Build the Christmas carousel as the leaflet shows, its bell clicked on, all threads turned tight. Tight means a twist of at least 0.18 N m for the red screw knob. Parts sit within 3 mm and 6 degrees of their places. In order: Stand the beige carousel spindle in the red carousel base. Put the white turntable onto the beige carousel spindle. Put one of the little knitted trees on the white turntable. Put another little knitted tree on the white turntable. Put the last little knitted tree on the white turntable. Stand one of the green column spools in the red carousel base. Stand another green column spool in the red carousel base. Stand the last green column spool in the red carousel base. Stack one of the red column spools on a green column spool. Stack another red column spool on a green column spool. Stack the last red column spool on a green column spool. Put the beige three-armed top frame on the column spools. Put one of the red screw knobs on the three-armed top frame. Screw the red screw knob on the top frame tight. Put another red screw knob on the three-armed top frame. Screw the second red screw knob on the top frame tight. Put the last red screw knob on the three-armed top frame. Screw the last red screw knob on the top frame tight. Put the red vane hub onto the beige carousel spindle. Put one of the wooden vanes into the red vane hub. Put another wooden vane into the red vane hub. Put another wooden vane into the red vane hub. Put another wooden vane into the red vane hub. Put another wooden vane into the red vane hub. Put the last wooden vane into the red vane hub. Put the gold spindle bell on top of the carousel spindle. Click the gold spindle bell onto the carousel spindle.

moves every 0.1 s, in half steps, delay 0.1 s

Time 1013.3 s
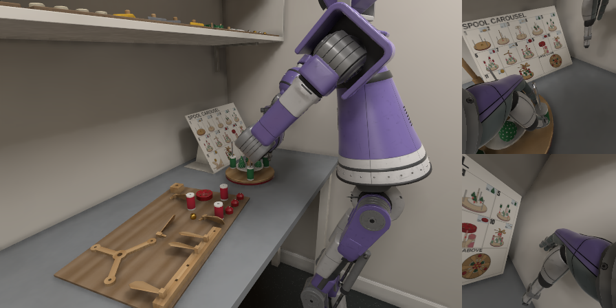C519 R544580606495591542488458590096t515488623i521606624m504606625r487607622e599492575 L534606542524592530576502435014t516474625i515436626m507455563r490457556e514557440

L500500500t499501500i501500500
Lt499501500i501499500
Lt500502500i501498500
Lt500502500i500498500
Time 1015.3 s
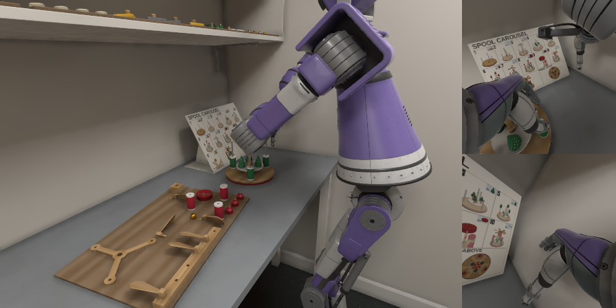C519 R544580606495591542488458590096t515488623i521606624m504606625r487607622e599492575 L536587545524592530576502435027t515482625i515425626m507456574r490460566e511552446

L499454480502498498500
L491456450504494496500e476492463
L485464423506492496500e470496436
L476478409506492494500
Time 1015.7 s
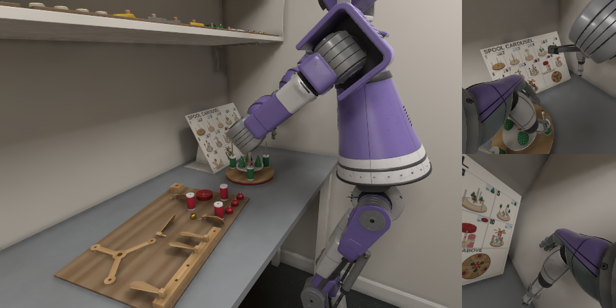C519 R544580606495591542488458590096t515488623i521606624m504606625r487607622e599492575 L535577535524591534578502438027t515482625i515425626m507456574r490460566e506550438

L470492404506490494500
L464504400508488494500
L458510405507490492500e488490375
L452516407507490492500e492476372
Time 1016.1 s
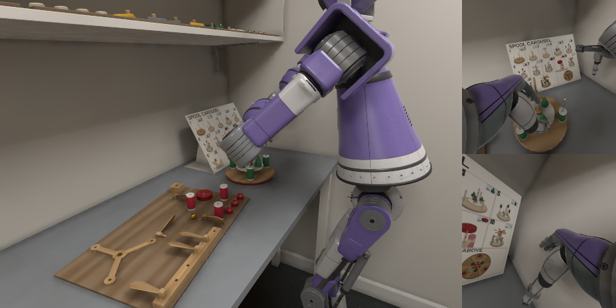C519 R544580606495591542488458590096t515488623i521606624m504606625r487607622e599492575 L527577514526588541583501444027t515482625i515425626m507456574r490460566e503550413

L446520411508490494500e500466374
L445526417508490494500e508458381
L441528422506492494500e511450391
L433530426504494496500e512444405
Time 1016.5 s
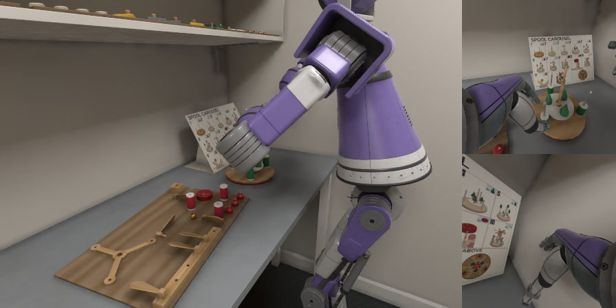C519 R544580606495591542488458590096t515488623i521606624m504606625r487607622e599492575 L515582495527584548587500451027t515482625i515425626m507456574r490460566e504541386

L431534430e511446423
L428536436e510448439
L426540439e509454453
L426542447
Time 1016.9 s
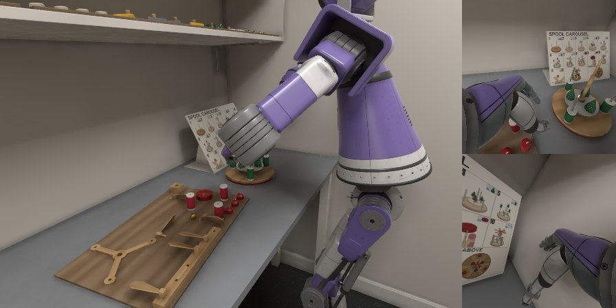C519 R544580606495591542488458590096t515488623i521606624m504606625r487607622e599491575 L499589480527583549588500452027t515482625i515425626m507456574r490460566e507530372

L431548456
L446544469
L463542480
L481530491
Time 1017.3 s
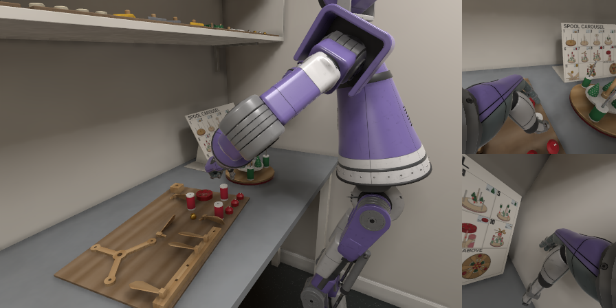C519 R544580606495591542488458590096t515488623i521606624m504606625r487607622e599492575 L487599473527583549587500451027t515482625i515425626m507456574r490460566e507528370

L494516498
hold
hold
hold
L502514500
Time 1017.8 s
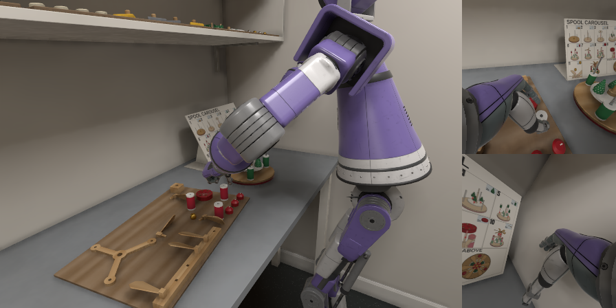C519 R544580606495591542488458590096t515488623i521606624m504606625r487607622e599492575 L486601473527583549588500452027t515482625i515425626m507456574r490460566e508529371

L502528500
L502534500
L500536500
L500534500
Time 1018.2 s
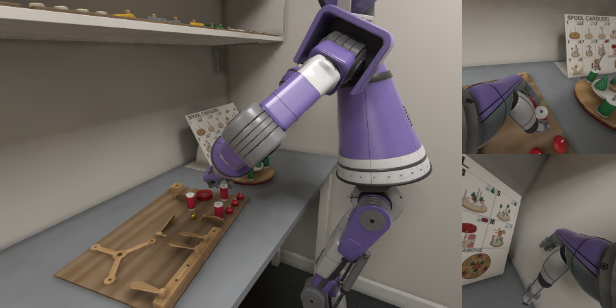C519 R544580606495591542488458590096t515488623i521606624m504606625r487607622e599492575 L487607472527583549588500452027t515482625i515425626m507456574r490460566e509534372

L500530500
L500518500
hold
hold
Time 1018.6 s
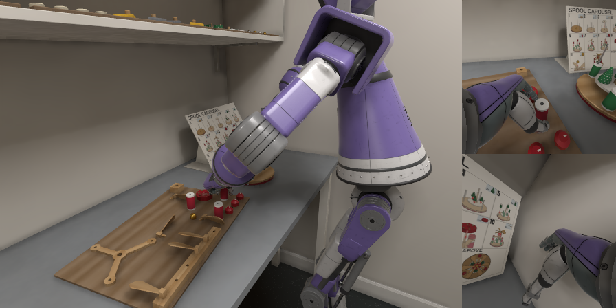C519 R544580606495591542488458590096t515488623i521606624m504606625r487607622e599492575 L487613473527583549588500452027t515482625i515425626m507456574r490460566e510537373

hold
Lt500494500i500507500
hold
Lt500494500i500507500
Lt500495500i500507500
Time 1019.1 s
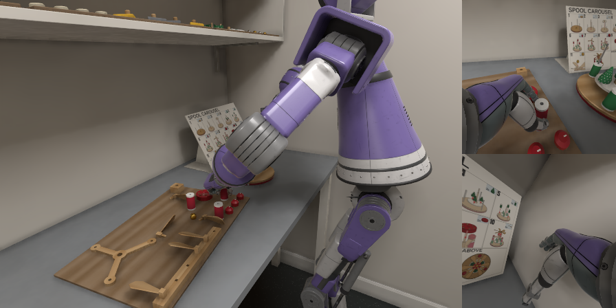C519 R544580606495591542488458590096t515488623i521606624m504606625r487607622e599492575 L487613473527583549588500452018t515476625i515431626m507456574r490460566e510537373

Lt500495500i500507500
Lt499495500i500508500
Lt500496499i501506498
Lt501490497i502511496m500500498r500499498
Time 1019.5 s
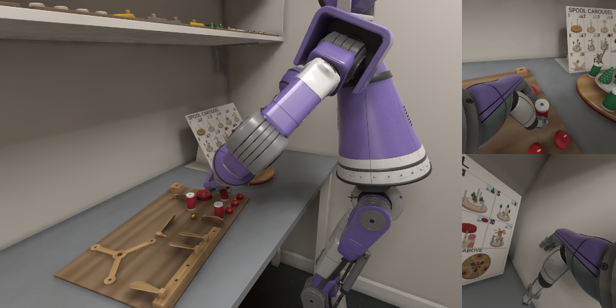C519 R544580606495591542488458590096t515488623i521606624m504606625r487607622e599492575 L487612473527583549588500452014t515475625i515435627m507456574r490460566e510536373

Lt501484495i502515494m500500497r500500497
Lm500500497r500500497
L500494500t501484496i502515496m500500497r500500497
L500482500m500500497r500500497
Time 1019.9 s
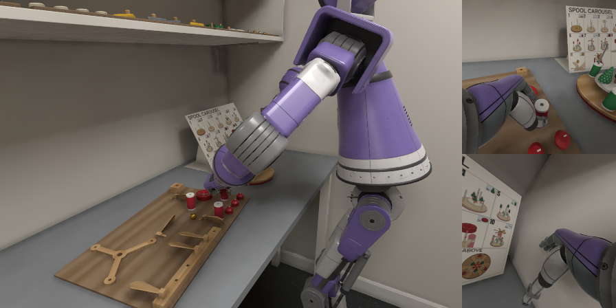C519 R544580606495591542488458590096t515488623i521606624m504606625r487607622e599492575 L487612472527583548588500452013t515474624i515436625m507456571r490460562e510536373

L500474500m500500497r500500497
L500472500
L504466504m500500497r500499497
L509454511502504500500
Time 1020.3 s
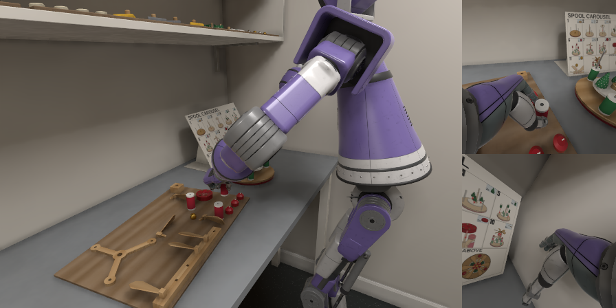C519 R544580606495591542488458590096t515488623i521606624m504606625r487607622e599492575 L487606473527583548588500452013t515474624i515436626m507456567r490459559e509533372

L518440525502510500500e478468503
L531430542500516500500i502515495m500500497r500499498
L540424558500520500500
L546426565500522500500
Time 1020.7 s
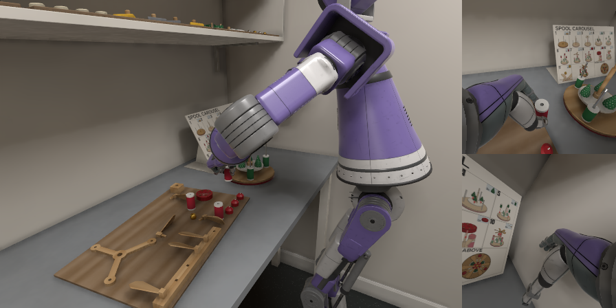C519 R544580606495591542488458590096t515488623i521606624m504606625r487607622e599492575 L493591481532583546582501443013t515474624i515436626m507456564r490458556e503527374

L551432569500524500500m500499499r500499500
L553436573500526498500
L553444573500524498500
L557452577500522500500e467504576
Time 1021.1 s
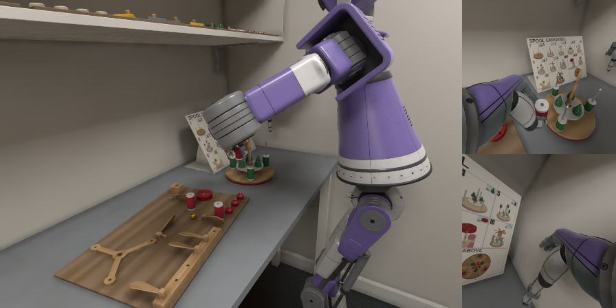C519 R544580606495591542488458590096t515488623i521606624m504606625r487607622e599492575 L505577497540583539570500429014t515474624i515436626m507455563r490457556e496527386

L551474569500518500500e475508574
L537502552500512500500
L522514531
L509508511
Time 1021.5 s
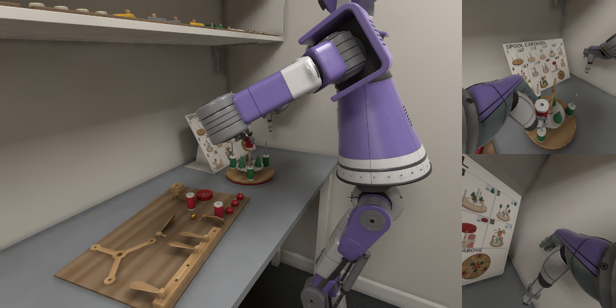C519 R544580606495591542488458590096t515488623i521606624m504606625r487607622e599492575 L514575509543583535563500422014t515474624i515436626m507455563r490457556e493530398

hold
hold
hold
L498502502498502500500
L498504504494502498500
